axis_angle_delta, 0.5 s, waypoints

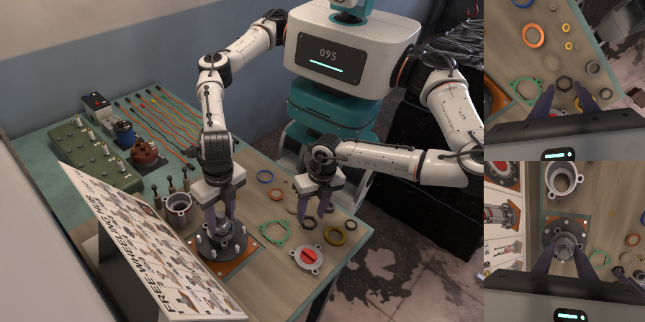R 573 -7 919, 1 0 -100, -99 15 0, 47. L 346 137 846, 0 0 -100, -85 53 0, 54. Base. Camera 919 358 1602, -56 -47 -68, -65 76 1

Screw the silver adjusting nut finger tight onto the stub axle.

right position: -0.1 -0.1 0.0; rotation: 0.01 0.00 -1.00 61.6; gripper: 3.9
left position: 0.0 0.0 0.0; rotation: 0.61 -0.16 -0.77 0.3
base: 0.0 0.0 0.0
